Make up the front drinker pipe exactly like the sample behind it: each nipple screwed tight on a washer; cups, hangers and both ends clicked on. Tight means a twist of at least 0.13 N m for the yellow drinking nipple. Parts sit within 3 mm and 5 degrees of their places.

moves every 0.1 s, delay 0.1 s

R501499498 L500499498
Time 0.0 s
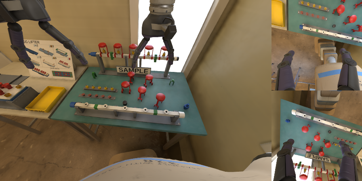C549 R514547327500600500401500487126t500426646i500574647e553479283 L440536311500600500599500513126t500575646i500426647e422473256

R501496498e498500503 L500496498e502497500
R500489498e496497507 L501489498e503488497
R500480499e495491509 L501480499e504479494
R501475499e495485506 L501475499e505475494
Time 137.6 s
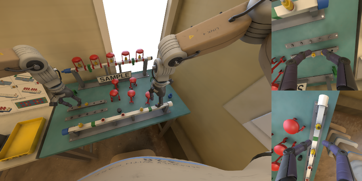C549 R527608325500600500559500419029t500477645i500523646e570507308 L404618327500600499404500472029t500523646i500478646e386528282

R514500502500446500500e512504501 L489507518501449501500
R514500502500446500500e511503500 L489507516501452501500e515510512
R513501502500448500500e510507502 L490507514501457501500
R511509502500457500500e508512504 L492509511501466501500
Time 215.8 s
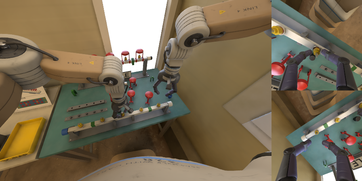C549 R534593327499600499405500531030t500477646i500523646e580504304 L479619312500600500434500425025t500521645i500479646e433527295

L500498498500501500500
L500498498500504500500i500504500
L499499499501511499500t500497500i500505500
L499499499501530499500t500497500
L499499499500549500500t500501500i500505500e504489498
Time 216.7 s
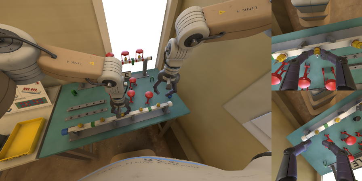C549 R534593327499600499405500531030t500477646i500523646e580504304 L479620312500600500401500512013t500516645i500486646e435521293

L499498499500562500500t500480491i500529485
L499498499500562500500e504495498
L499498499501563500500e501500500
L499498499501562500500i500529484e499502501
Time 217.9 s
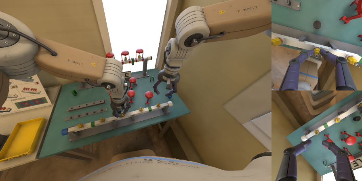C549 R534593327499600499405500531030t500477646i500523646e580504304 L479620311500600500590500544012t500515645i500486646e437518292

L499498499501550500500
L499498498500539500500e500500500
L499498498500535500500
L500498499500533499500e499503501
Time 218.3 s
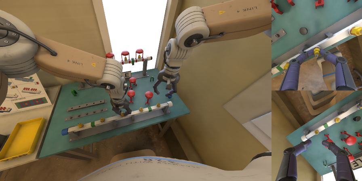C549 R534593327499600499405500531030t500477646i500523646e580504304 L478620312500600500596501472012t500515645i500486646e438517292

L500498499500533500500
L499498499500533500500
L499498498500533500500e500500500
L499498498500531500500e497505502
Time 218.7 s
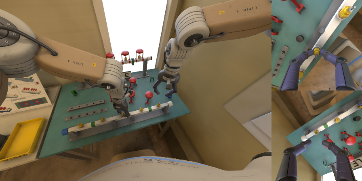C549 R534593327499600499405500531030t500477646i500523646e580504304 L479620312500600500568500427012t500515645i500486646e438517292

L499498499500524500500
L499499499500491500500e502498499
hold
hold
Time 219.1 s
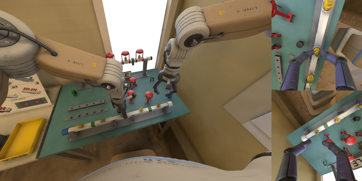C549 R534593327499600499405500531030t500477646i500523646e580504304 L479620312500600500561500421012t500515645i500486646e438517291

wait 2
Lt500489496i500517493
Lt500499500i500502500
Lt500502500i500498500
Lt500504500i500496500
Lt500509500i500490500
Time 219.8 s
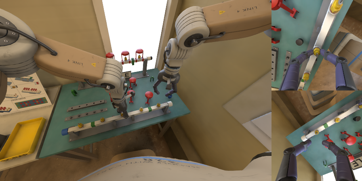C549 R534593327499600499405500531030t500477646i500523646e580504304 L479620312500600500562500421017t500518646i500484647e438516292

L499497498t500523500i500476500
L499489498t500528500i500471500
L499479500501499500500t500520500
L495469507502493500500
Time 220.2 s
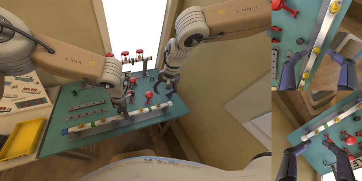C549 R534593327499600499405500531030t500477646i500523646e580504304 L478617312500600500562500421065t500542646i500461647e438515291

L491465516504486500500
L484473529506477500500t500501500
L480484539508470500500
L476493545510465499500
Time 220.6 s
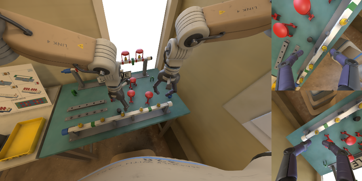C549 R534593327499600499405500531030t500477646i500523646e580504305 L473605324498600508583506444077t500547646i500453647e434509289

L476498545511464498500
L477504544512464497500
L478510542512466496500
L480513538511470495500
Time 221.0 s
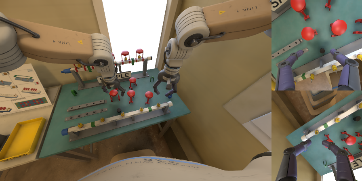C549 R534593327499600499405500531030t500477646i500523646e580504304 L465606341495598520599507487078t500547646i500453647e432513291

L483514532510475495500
L488515522508482497500
L493516512505490498500
L497514504503496499500
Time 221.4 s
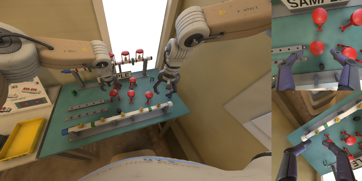C549 R534593327499600499405500531030t500477646i500523646e581504304 L459612353493595529598501520078t500547646i500453647e432522293

L499510500
L500505499
L500502499500500500500
hold
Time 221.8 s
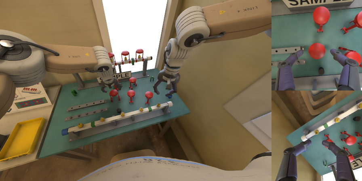C549 R534593327499600499405500531030t500477646i500523646e581504304 L459617354493595530598500522078t500547646i500453647e433526294

hold
hold
L499506498t500497500i500505500
L499513498500499500500t500489499i500516499
L500516498t500495500i500508500
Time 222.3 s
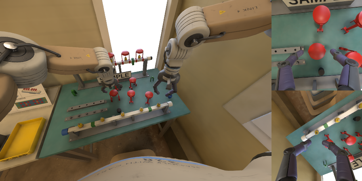C549 R534593327499600499405500531030t500477646i500523646e580504304 L459620354493595530597500522069t500544646i500458646e433528295

L500513498t500501500i500497500
L500509497e499513502
L499504498
hold
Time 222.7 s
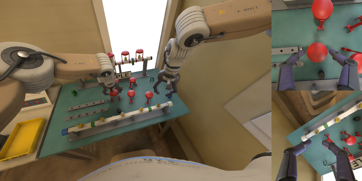C549 R534593327499600499405500531030t500477646i500523646e580504304 L459624354493595530597500523071t500544646i500456646e433532295

L499499499t500501500i500499500
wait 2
L500498498t500495500i500505500
hold
Lt500495500i500505500
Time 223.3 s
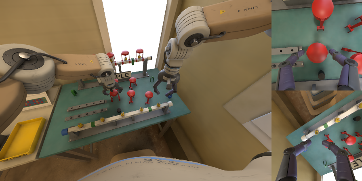C549 R534593327499600499405500531030t500477646i500523646e580504304 L459624354493595530597500523066t500541646i500459646e434532295

Lt500495500i500505500
Lt500495500i500505500
Lt500495500i500505500
Lt500499500i500503500
Lt500496499i500508499
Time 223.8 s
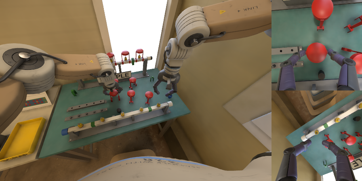C549 R534593327499600499405500531030t500477646i500523646e580504304 L459624354493595530597500523057t500537646i500463646e434532295

Lt500492499i500513498
L499497498t500491499i500514498
L499490498500498499500t500490499i500514498
L497482496500495498500i500514498
L491480489498485495500
L484482481496473491500
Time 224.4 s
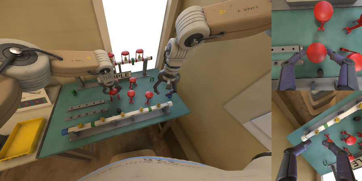C549 R534593327499600499405500531030t500477646i500523646e580504304 L458619353493596529595497532055t500536646i500464646e430528295

L478483474495461488500
L476485471494455488500
L474486469493451488500e467494495
L475487469492451489500e471488493
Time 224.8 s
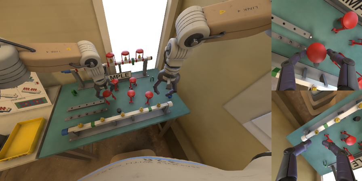C549 R534593327499600499405500531030t500477646i500523646e581504304 L449613342496598518557488581054t500536646i500464646e416525294

L475487469491451491500e476485492
L474487468490450493500e478485491
L474487468490449495500e477485489
L475487469490450496500e479487489
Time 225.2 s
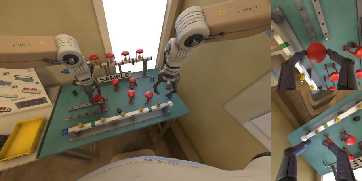C549 R534593327499600499405500531030t500477646i500523646e581504304 L439608330499600504490496599054t500536646i500464646e405519289

L474487468489449498500e480487488
L474487468489450499500e481487487
L475487468488450501500e482489487
L476487468488450503500e484490487
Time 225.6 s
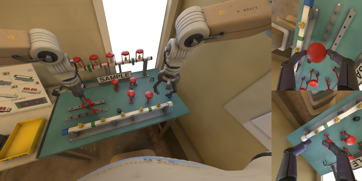C549 R534593327499600499405500531030t500477646i500523646e581504304 L428603317503599490427509568054t500536646i500464646e395513283

L482486467487451505500e487490488
L488486467487452506500e489491489
L496486467487454508500e492492491
L501489468488458508500e496493493
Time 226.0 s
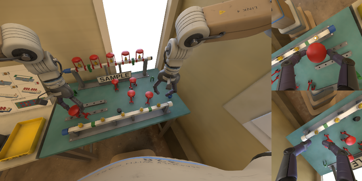C549 R534593327499600499405500531030t500477646i500523646e581504304 L423598304507597476400508504054t500536646i500465646e389509278

L503499476491470506500e497499497
L502509485494483504500
L501511493497493502500
L501506498
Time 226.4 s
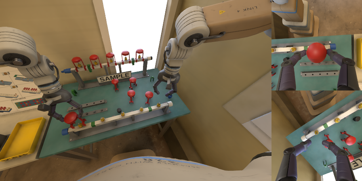C549 R534593327499600499405500531030t500477646i500523646e581504305 L423599297508595470403500474054t500536646i500465646e387510277

hold
hold
L501499498
hold
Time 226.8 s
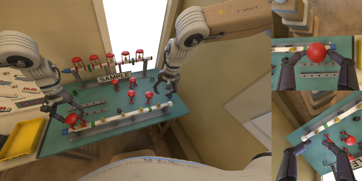C549 R534593327499600499405500531030t500477646i500523646e581504304 L423600297508595470404500474054t500536646i500465646e387511277

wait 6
L501498499
L502498499
hold
hold
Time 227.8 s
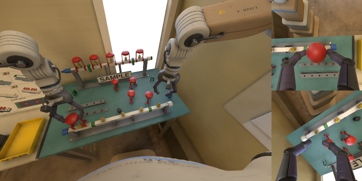C549 R534593327499600499405500531030t500477646i500523646e581504304 L423600297508595470404500474054t500536646i500465646e387511277

hold
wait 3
L500507498
L500515498
L500520499
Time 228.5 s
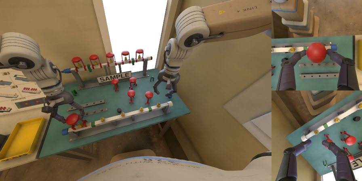C549 R534593327499600499405500531030t500477646i500523646e581504304 L423603297508595470404500474054t500536646i500465646e387513278

L501518499
L501513498
L501506498
hold
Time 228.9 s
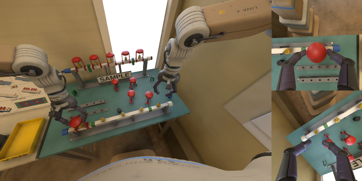C549 R534593327499600499405500531030t500477646i500523646e581504304 L424609297508595470404500474055t500536646i500464646e387516280

hold
L500499499t500492499i500510499
Lt500497500i500504500
Lt500501500i500499500
L501498499t500503500i500498500
L501490499t500503500i500497500
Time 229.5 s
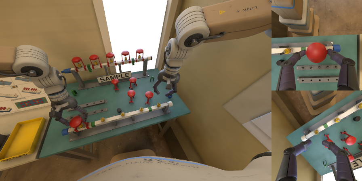C549 R534593327499600499405500531030t500477646i500523646e581504304 L423609297508595470404500474060t500538646i500462647e387516280

L499481498500500501500i500498500
L489478495499500503500
L480481493498501505500
L478489493498502506500
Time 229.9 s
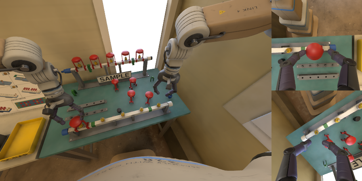C549 R534593327499600499405500531030t500477646i500523646e581504304 L420603296506595469404497474063t500540646i500460647e387513278

L482497494499502505500
L490503496499501503500
L497506498
L499509498i500502500
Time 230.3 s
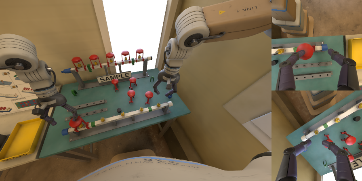C549 R534593327499600499405500531030t500477646i500523646e581504305 L414602295501595468403492476065t500540646i500459646e386511277

L499512498
L498512498
L497513498i500501503
hold
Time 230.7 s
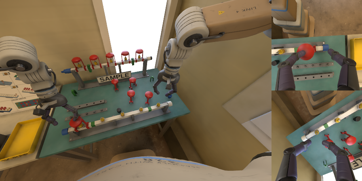C549 R534593327499600500405499531030t500477646i500523646e580505305 L414603295503595468403495476063t500540646i500460643e384512277

Li500500505
hold
Li500499506
L497511498t500506500i500493506
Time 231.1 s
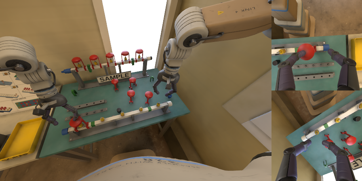C549 R534593327499600499405500531030t500477646i500523646e580505305 L414603295504595469403496476062t500540646i500461644e384512277

L499505498499499507500t500507500i500490506e515497510
L501499498498499509500i500488505
L502493498498499508500i500486504
L502487498i500485502e516485503
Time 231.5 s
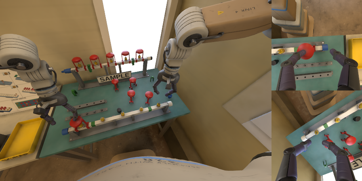C549 R534593327500600499405500531030t500477646i500523646e581504305 L415601295499595468403490476074t500547646i500456649e388509278

L502479498i500488500e513480498
L502475497500500502500i500501498
L501481497i500506497
L500490499
